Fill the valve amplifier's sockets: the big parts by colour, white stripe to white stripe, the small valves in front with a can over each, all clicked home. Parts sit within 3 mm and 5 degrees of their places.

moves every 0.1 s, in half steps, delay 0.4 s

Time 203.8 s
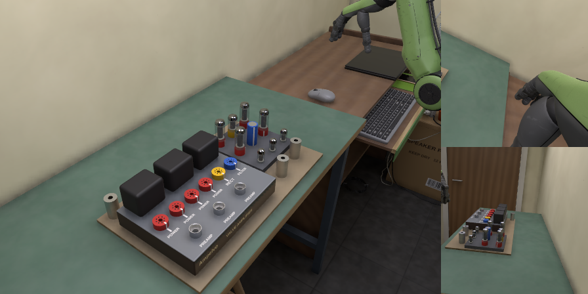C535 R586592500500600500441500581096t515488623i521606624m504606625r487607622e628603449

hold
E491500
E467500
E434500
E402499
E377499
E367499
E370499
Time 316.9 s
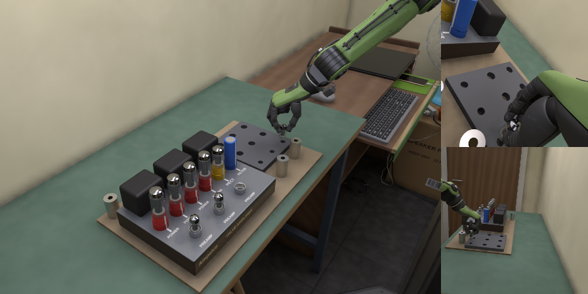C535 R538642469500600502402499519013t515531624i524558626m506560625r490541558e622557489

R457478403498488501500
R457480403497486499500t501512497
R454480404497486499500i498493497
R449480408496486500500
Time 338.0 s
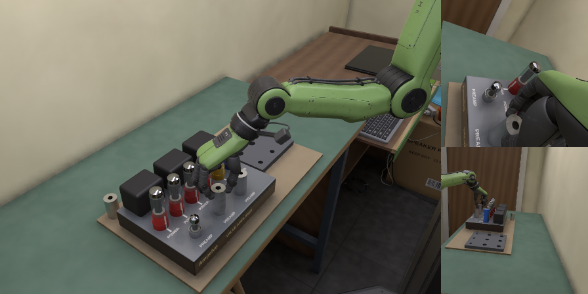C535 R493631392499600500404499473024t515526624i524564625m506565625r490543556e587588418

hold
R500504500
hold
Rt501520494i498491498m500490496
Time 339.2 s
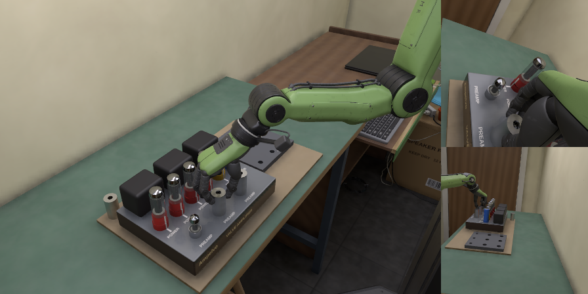C535 R493635392498600500404498473022t515527624i524563625m506564624r490543557e588588418

R503506503
R501500502
R503496501t503529490i498487496m500487495
Rt501510498i499496499m500495499
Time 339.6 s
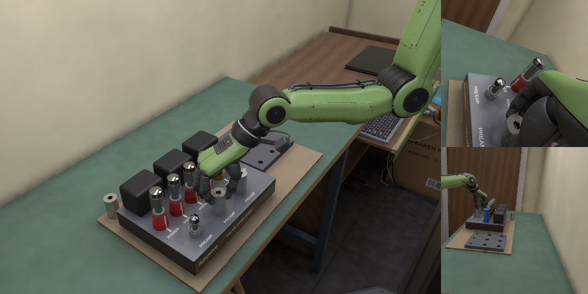C535 R493635392497600500404497473022t515526624i523563625m506564624r490543556e587588418

R501500502t500499500i500501500m500500499
Rt500498500i500502500m500502500
Rt500497500i500503500m500503500
Rt500496500i500504500m500504500
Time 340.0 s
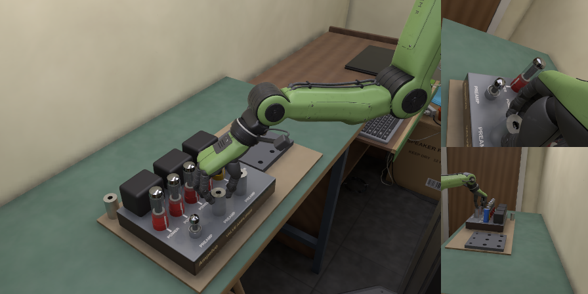C535 R493634392499600500404499473023t516526624i524563625m506564625r490543556e588588418

R500496500t499494500i500509500m500509500r500498505
R500478500m500506500r500497506
R497456499t500498500i500505500r500497507
R482434498498504501500r500499506
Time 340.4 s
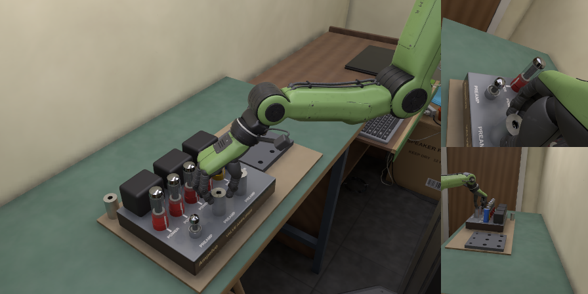C535 R494634392499600500404499473029t516523625i524567625m506567625r490543556e588588418

R461422499496508501500
R439424503496510500500r500501503
R423438505497512499500
R409454508497514499500
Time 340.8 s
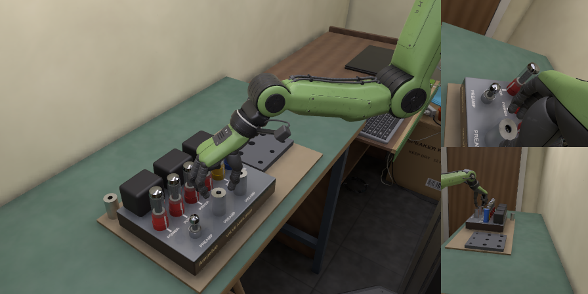C535 R493628392499600500404499473041t515519625i524575626m506574625r490539562e587588418

R402468511497516499500
R400478514497516499500
R402482517497516499500
R406484518497514499500
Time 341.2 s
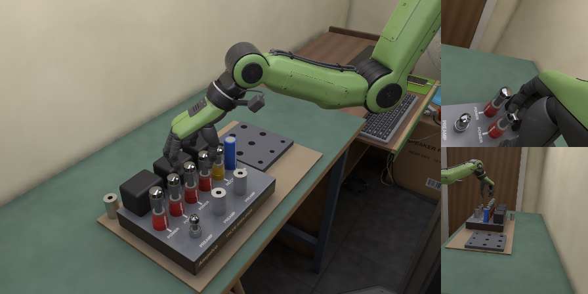C535 R479613393499600497402498481041t515519625i524575626m506574625r490540566e574585417

R410484521497514499500
R419484522497514499500
R425484522496514501500
R432482523496512501500
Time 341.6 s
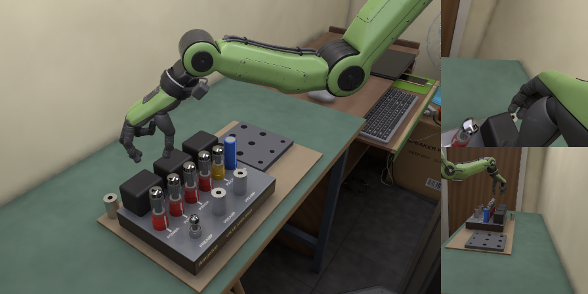C535 R458608395500600495400500493041t515519625i524575626m506574625r490540566e555575417

R439482525496512501500
R449480523496510501500
R460482519496510501500
R477488513
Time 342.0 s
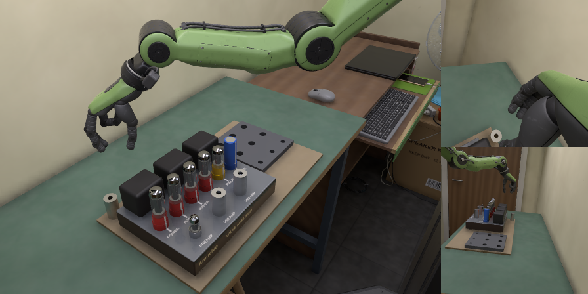C535 R441605400501600492400501503041t515519625i524575626m506574625r490540566e539561417

hold
hold
hold
hold
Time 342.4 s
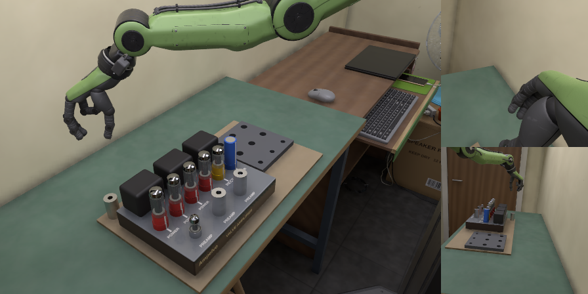C535 R430601404499599489401501510041t515519625i524575626m506574625r490540566e528546418

hold
R500504500
R500512500e500514500
R500522500e500528500
R500534500e500538500
R497542499e500540500
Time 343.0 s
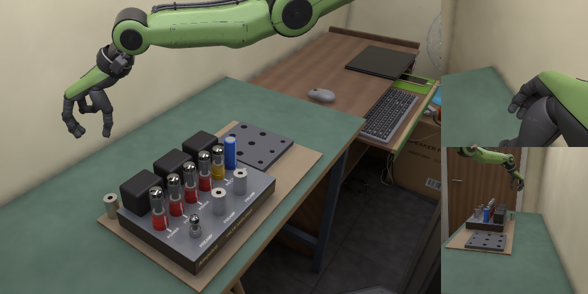C535 R430601404499599490401500510041t515519625i524575626m506574625r490540566e527545418

R499552498e499542498
R499554498e499542498
R500550500e500542500
R500544500e500544500
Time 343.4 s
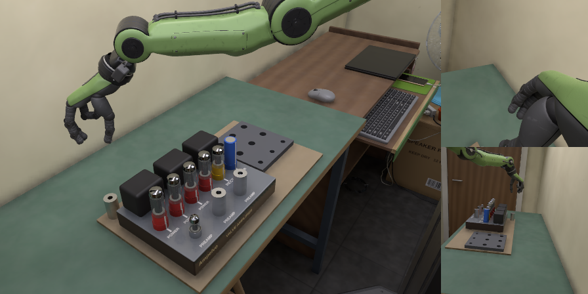C535 R430606404499599490401500510041t515519625i524575626m506574625r490540566e527549418

R500542500e502546499
R500546500e500546500
R500546500e500546500
R500542500e502546499
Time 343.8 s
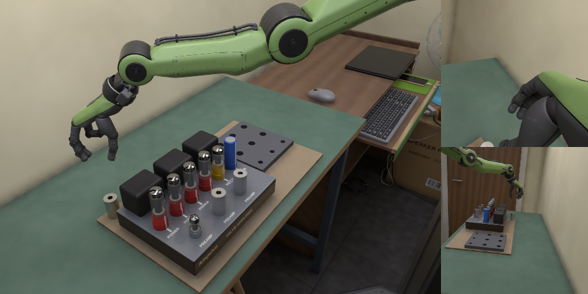C535 R430617404499599490401500510041t515519625i524575626m506574625r490540566e527559418

R500542500e500544500
R500546500e500544500
R500544500e500546500
R500542500e502548499
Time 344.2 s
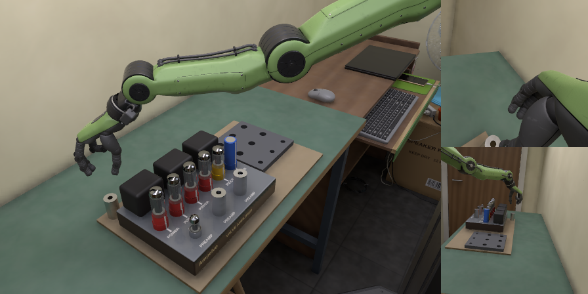C535 R430627404499599490401500510041t515519625i524575626m506574625r490540566e527568418

R500544500e502546499
R500542500e502546499
R499532498e503548501
R499520498e504532500
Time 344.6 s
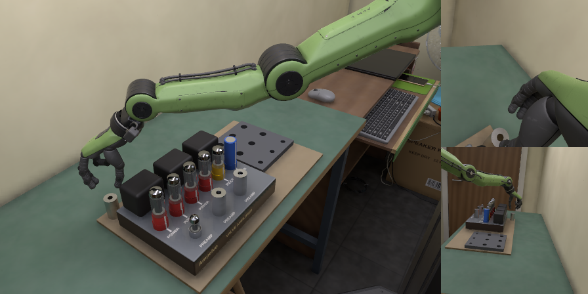C535 R430636404499599490401500510041t515519625i524575626m506574625r490540566e527578418

R502508499
hold
hold
hold
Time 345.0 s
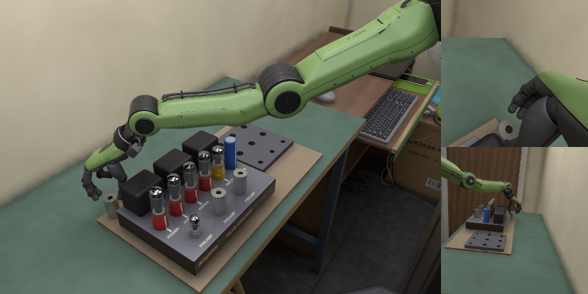C535 R430645404499599490401500510041t515519625i524575626m506574625r490540566e527588418

hold
R501510497t500505500i500495500m500496500
R503516497t500506500m500495500
R501512497i500494500
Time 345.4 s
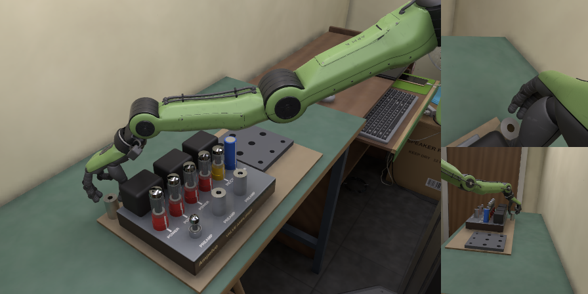C535 R430646404499599490401500510041t515519625i524575626m506574625r490540566e527590418

R502506499t500505500i500494500m500495500
R500500500t499505500i500494500m500495500
Ri500494500m500495500
Rt500503499i500498499m500499499
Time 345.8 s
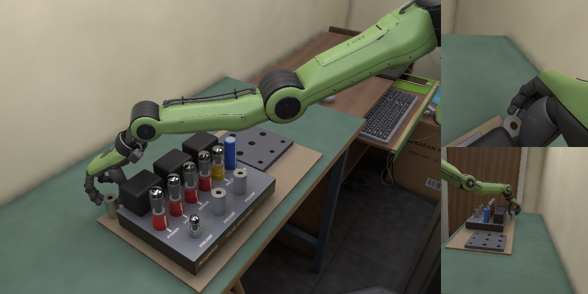C535 R430648404499599489401500510032t515523625i524570626m506570625r490540566e527590418

Rt501509498i499497499m500497499r500500498
Rt502515496i499495498m500495498r500500497
Rt502515496i499493498m500494498
R500496500t502515496i499492498m500492497r500500497
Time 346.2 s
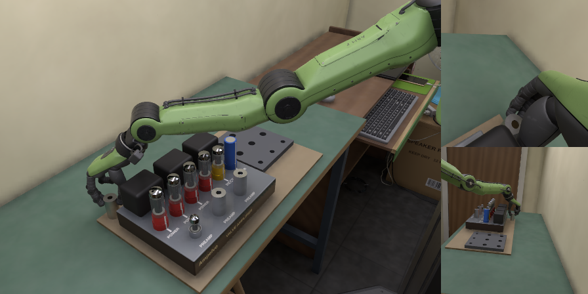C535 R430648404499599489401500510026t515525625i524565626m506567626r490540566e527590418

R500476500r500500497
R499452498
R495426493501498502500r500500497
R494410485503494503500
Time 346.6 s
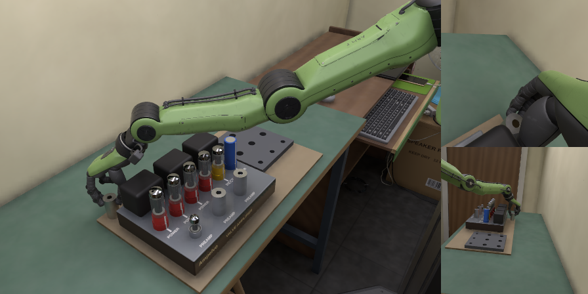C535 R430648404499599489401500510024t515527624i524565625m506567625r490540563e527590418

R505408462501488504500
R523422440501486502500r500501498
R541440427499484498500
R554454422499482498500
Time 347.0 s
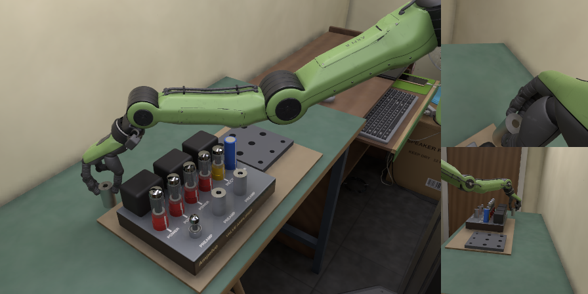C535 R430636403498599490400499509024t515527624i524565625m506567625r490540560e528591418

R565464422497482499500r500501498
R573470426497482497500
R579474432497482497500
R586478440495482498500
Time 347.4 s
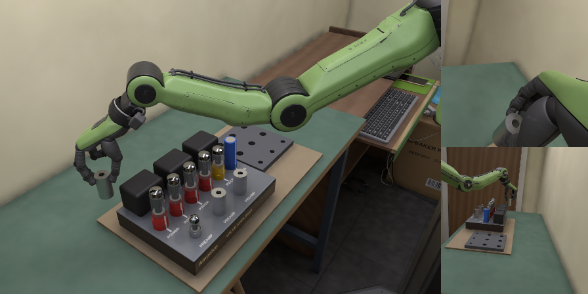C535 R436621390499599490400498498024t515527624i524565625m506567625r490541557e529592413

R595486456497482499500
R600494476499482498500
R598510500501486497500
R592522517504488499500
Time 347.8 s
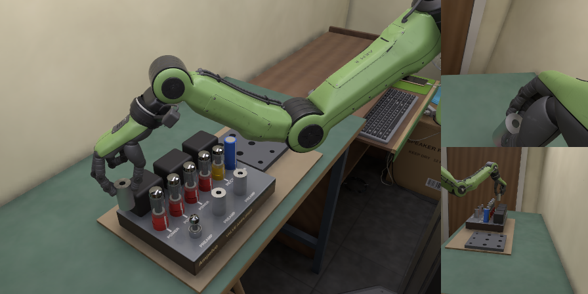C535 R452614376501599487401499485024t515527624i524565625m506567625r490542556e536600405

R574532521504492499500
R549534516504494499500
R524524508
R507510502
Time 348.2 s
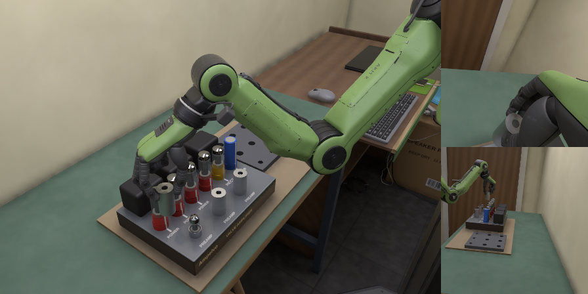C535 R472614373502599487404499474024t515527624i524565625m506567625r490542556e547611401

hold
hold
R501516502499502503500t502516496i499491498r500501500
R501532504t502517495m500491497
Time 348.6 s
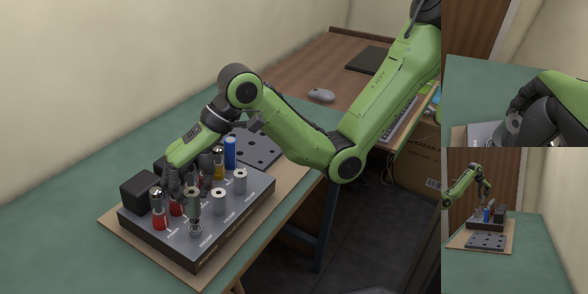C535 R481619376503599490405500470024t515527624i524565625m506567625r490542556e556618402

R501538502499502503500
R500536500i498491497
R500530500
R500524500
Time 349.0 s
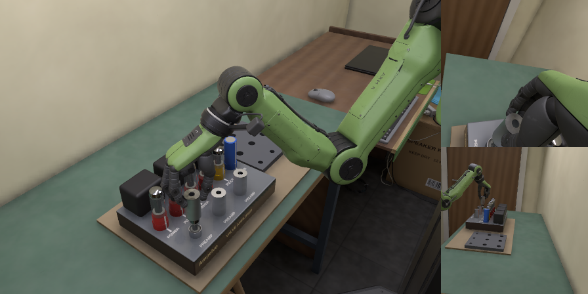C535 R482622376502599489404499471024t515527624i524565626m506567625r490543556e557619402

R500516500
R500512500
R500510500500502500500
R500510500
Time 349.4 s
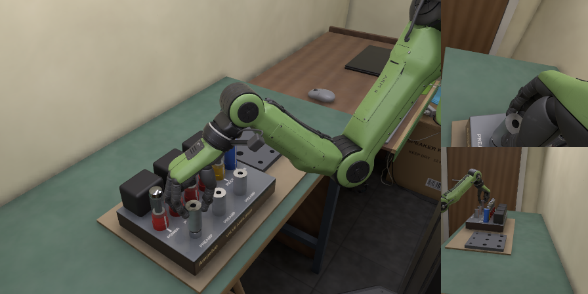C535 R481629376501599489404498471024t516527624i524565625m507566625r490543556e562622404

R500510500
R500512500
R502514499
R502512499
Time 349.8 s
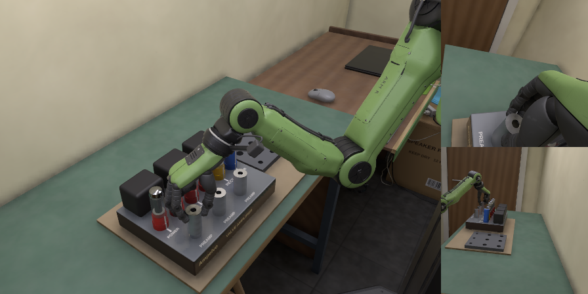C535 R481632376501599489404498472024t516527624i524565625m507566625r490543556e563623404

R500506500
R500504500500500500500
hold
hold
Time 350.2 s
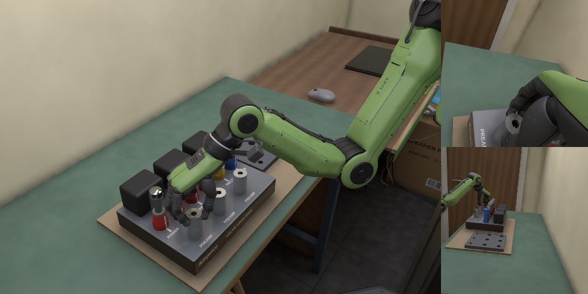C535 R482634376501599489404498472024t516527624i524565625m507566625r490543556e565624404

R500512500t503527491i498486496m499487495r500500501
R502520499t504536484i497482493m499483492
R503528501t504537484i497481493m499482492
R503534501r500500499
R501532502t503536484
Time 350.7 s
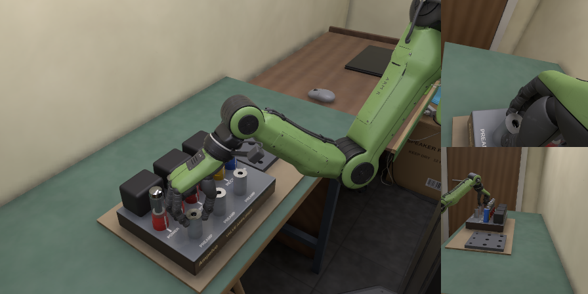C535 R481634376501599489404498472024t516527624i524565625m507566625r490543556e565624404

hold
hold
R501518502
R501508502
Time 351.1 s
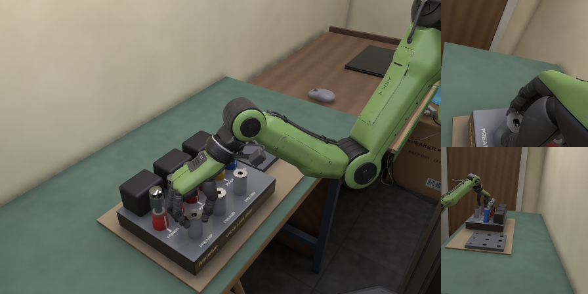C535 R482635376499599488404496472022t517528624i523564625m506565624r490543556e566624405

R501502502
R501498502t502529489i498486495m499487495
Rt500510498i500495499m500495499
Rt500499500i500501500m500501500
Rt500498500i500502500m501502500
